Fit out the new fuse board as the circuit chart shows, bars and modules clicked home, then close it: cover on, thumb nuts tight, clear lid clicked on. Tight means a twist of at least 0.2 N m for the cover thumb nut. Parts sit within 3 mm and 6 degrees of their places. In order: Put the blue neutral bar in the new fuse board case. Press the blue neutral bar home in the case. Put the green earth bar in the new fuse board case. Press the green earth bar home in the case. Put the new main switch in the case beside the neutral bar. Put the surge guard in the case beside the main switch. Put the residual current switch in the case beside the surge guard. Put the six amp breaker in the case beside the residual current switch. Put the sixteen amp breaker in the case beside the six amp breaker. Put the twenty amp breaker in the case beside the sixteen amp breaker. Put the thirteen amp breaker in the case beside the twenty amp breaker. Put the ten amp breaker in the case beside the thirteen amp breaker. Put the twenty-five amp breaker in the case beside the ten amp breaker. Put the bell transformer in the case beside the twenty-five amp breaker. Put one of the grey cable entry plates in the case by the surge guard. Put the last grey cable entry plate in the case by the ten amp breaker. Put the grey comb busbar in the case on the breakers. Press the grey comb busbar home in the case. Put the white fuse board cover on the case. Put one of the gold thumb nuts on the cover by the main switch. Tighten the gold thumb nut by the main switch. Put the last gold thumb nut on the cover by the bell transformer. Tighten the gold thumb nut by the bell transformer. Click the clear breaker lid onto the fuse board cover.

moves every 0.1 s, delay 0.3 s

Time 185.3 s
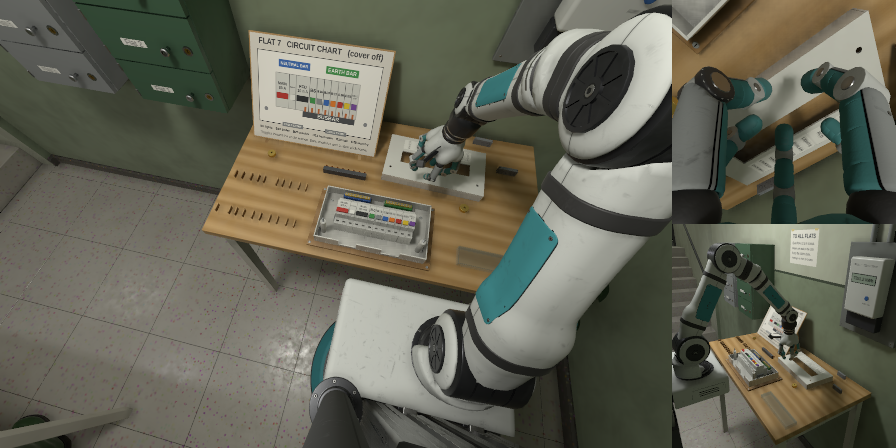C563 R566664374492599514523488596047t500470647i533489648m526536646r488516646l470490645e558536289

Rr511485490
Rr511484489
Rr511485487
Rr510486486
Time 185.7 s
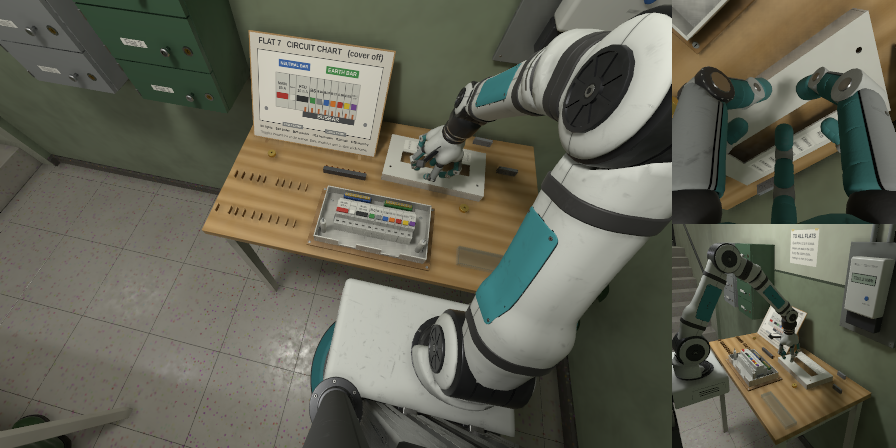C563 R566664374492599514523488596046t500470647i529490646m526536646r489515647l458486646e558536289

Rr509487485
Rr509488484
Rr507490484
Rr505494486
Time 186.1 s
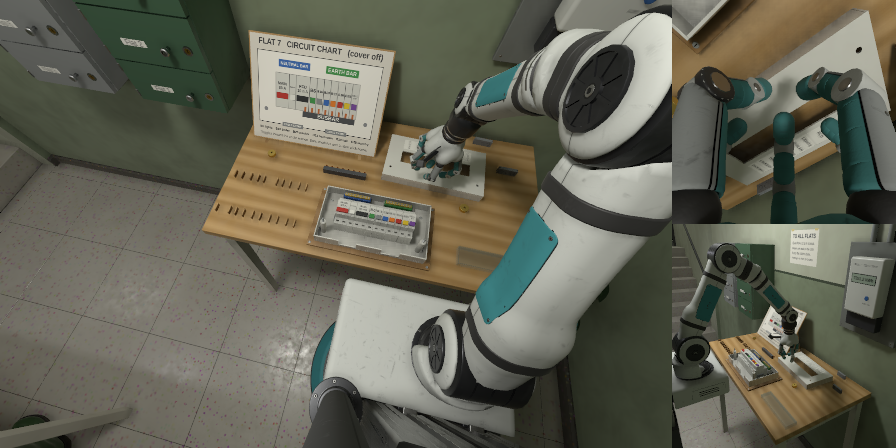C563 R566664374492599514523488596037t500470647i529490646m526536646r502497633l457486646e558536289

Rr503496489
Rr501498491
Rr501499492
Rr500500493
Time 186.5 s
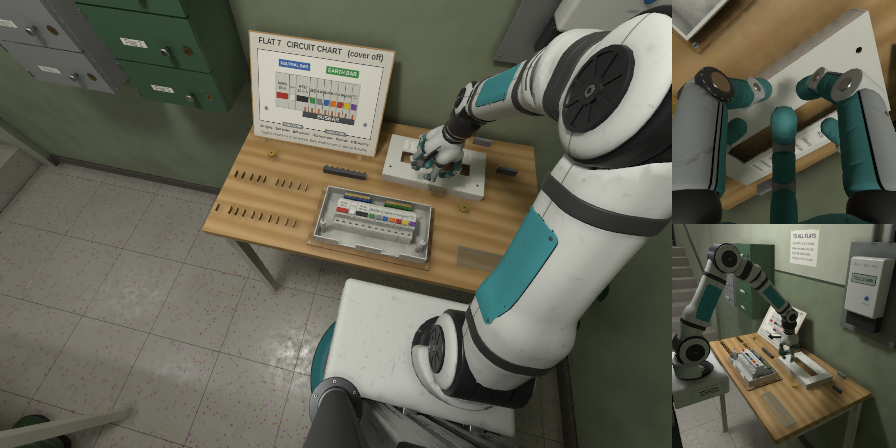C563 R566664374492599514523488596047t500470647i529490646m526536646r512484614l457486646e558536289

Rr500500493
Rr500501493 B498493500
Rr499501493 B494481500
Rr499501494 B491468500
